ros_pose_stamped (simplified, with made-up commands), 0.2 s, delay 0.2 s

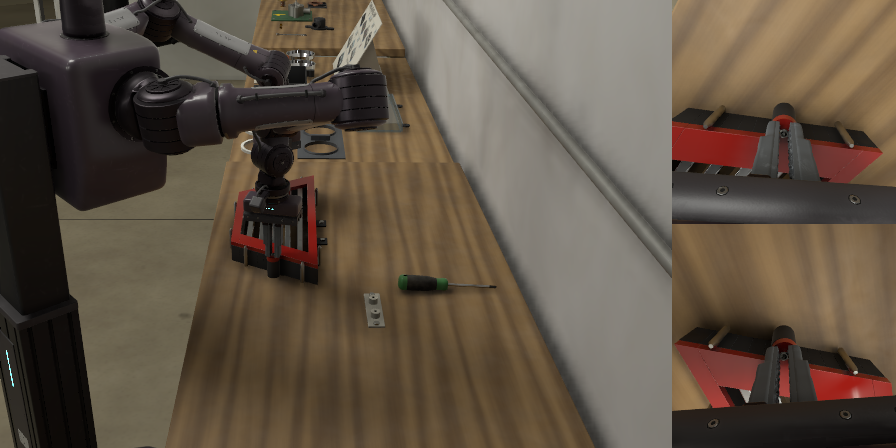R 345 -143 59, 0 0 -100, -60 80 0, 8. L 592 149 59, 0 0 -100, 99 -12 0, 8. Base. Camera -546 -1275 845, 61 65 -45, 73 -68 2
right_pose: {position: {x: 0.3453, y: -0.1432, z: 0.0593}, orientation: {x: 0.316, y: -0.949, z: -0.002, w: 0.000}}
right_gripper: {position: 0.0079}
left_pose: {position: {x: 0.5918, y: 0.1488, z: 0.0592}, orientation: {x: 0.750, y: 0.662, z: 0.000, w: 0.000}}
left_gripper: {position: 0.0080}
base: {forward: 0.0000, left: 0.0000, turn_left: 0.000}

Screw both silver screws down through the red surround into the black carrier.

right_pose: {position: {x: 0.3448, y: -0.1426, z: 0.0596}, orientation: {x: -0.086, y: -0.996, z: -0.002, w: 0.000}}
right_gripper: {position: 0.0000}
left_pose: {position: {x: 0.5909, y: 0.1476, z: 0.0594}, orientation: {x: 0.951, y: 0.308, z: -0.001, w: 0.000}}
left_gripper: {position: 0.0000}
base: {forward: -0.0001, left: 0.0000, turn_left: 0.000}
